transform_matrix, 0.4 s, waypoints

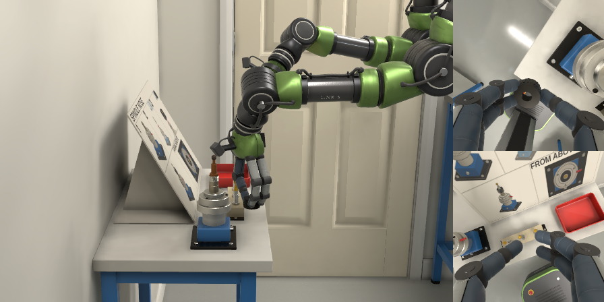R 518 -150 223, 45 -11 -89, -39 -92 -9, 16, tips 0 -16 144, 12 17 146, -12 17 146. L 559 144 122, -7 17 -98, 35 -92 -18, 24, tips 0 21 145, 12 -20 146, -12 -20 146. Base. Camera 789 1486 626, -13 -95 -28, -99 13 0
right matrix: 0.801 -0.393 0.452 0.518 -0.388 -0.915 -0.109 -0.150 0.457 -0.088 -0.885 0.223; gripper: 0.016; thumb: 0.000 -0.016 0.144; index: 0.012 0.017 0.146; middle: -0.012 0.017 0.146
left matrix: 0.933 0.353 -0.072 0.559 0.361 -0.918 0.166 0.144 -0.008 -0.181 -0.983 0.122; gripper: 0.024; thumb: 0.000 0.021 0.145; index: 0.012 -0.020 0.146; middle: -0.012 -0.020 0.146
base: 0.000 0.000 0.000

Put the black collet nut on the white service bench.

right matrix: 0.880 -0.245 0.406 0.555 -0.232 -0.969 -0.082 -0.059 0.414 -0.022 -0.910 0.246; gripper: 0.023; thumb: 0.000 -0.021 0.146; index: 0.012 0.019 0.147; middle: -0.012 0.019 0.147
left matrix: 0.977 0.207 -0.039 0.558 0.211 -0.962 0.171 0.144 -0.002 -0.175 -0.985 0.034; gripper: 0.010; thumb: 0.000 0.002 0.138; index: 0.012 -0.005 0.140; middle: -0.012 -0.007 0.141
